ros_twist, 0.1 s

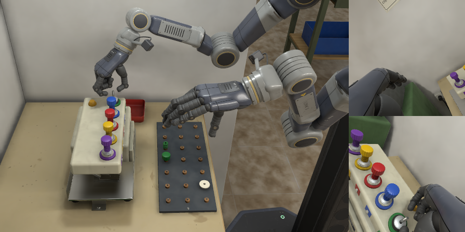R 636 -168 977, -4 9 -99, 91 42 0, 17, tips 17 24 107, 17 70 108, 6 44 74, -10 40 66, -22 39 60. L 467 191 1138, 47 0 -88, -88 -1 -47, 96, tips 15 12 123, 21 -106 124, 4 -106 125, -13 -107 122, -28 -104 102. Base. Camera 610 819 1661, -13 -78 -62, -99 14 4

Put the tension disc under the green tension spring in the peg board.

right_twist: {linear: {x: 0.000, y: 0.000, z: 0.000}, angular: {x: 0.00, y: 0.00, z: 0.00}}
right_gripper: {position: 0.017}
right_thumb: {thumb_x: 0.000, thumb_y: 0.000, thumb_z: 0.000}
right_index: {index_x: 0.000, index_y: 0.000, index_z: 0.000}
right_middle: {middle_x: 0.000, middle_y: 0.000, middle_z: 0.000}
right_ring: {ring_x: 0.000, ring_y: 0.000, ring_z: 0.000}
right_little: {little_x: 0.000, little_y: 0.000, little_z: 0.000}
left_twist: {linear: {x: 0.000, y: 0.000, z: 0.000}, angular: {x: 0.00, y: 0.00, z: 0.00}}
left_gripper: {position: 0.096}
left_thumb: {thumb_x: 0.000, thumb_y: 0.000, thumb_z: 0.000}
left_index: {index_x: 0.000, index_y: 0.000, index_z: 0.000}
left_middle: {middle_x: 0.000, middle_y: 0.000, middle_z: 0.000}
left_ring: {ring_x: 0.000, ring_y: 0.000, ring_z: 0.000}
left_little: {little_x: 0.000, little_y: 0.000, little_z: 0.000}
cmd_vel: {linear: {x: 0.000, y: 0.000}, angular: {z: 0.00}}
